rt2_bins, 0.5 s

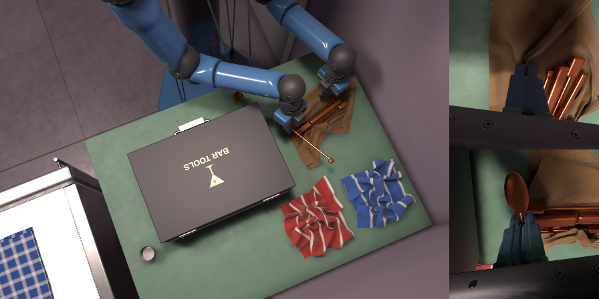R 407 118 60, 23 2 -97, -38 92 -7, 5. L 336 296 24, 8 2 -100, 96 27 8, 2. Base. Camera 674 -210 1339, -21 8 -97, 37 93 0

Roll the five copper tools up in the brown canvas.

0 130 132 129 128 134 157 255 124 122 126 130 126 95 209 128 128 128
